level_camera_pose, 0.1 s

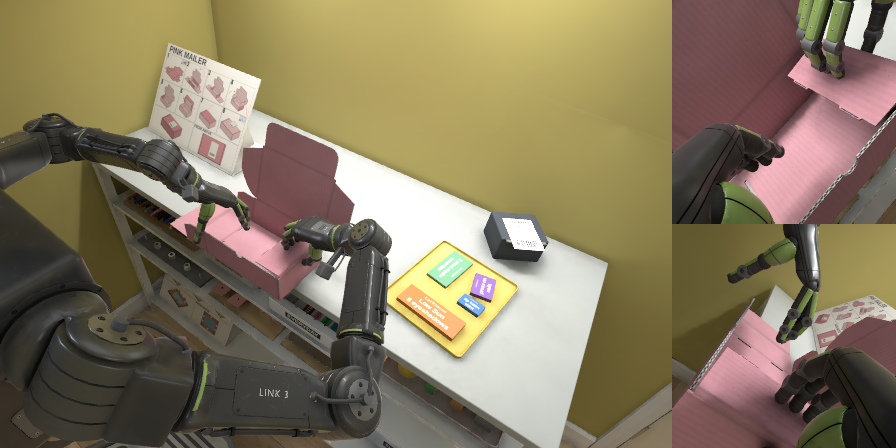R -41 664 631, -27 93 24, -74 -37 56, 39, tips 16 23 124, 21 77 125, 4 77 124, -13 74 121, -28 74 109. L -219 647 674, -2 99 -13, -81 -9 -58, 96, tips 15 12 123, 21 -104 125, 4 -106 125, -13 -107 122, -28 -104 102. Base. Camera 1565, 4 67 74, 100 -7 0
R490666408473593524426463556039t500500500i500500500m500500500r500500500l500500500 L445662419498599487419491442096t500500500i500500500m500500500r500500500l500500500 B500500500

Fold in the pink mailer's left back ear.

R489667408473594523425465556024t500503499i500496500m500499501 L441661427510598480425494434096i500499499r500501500
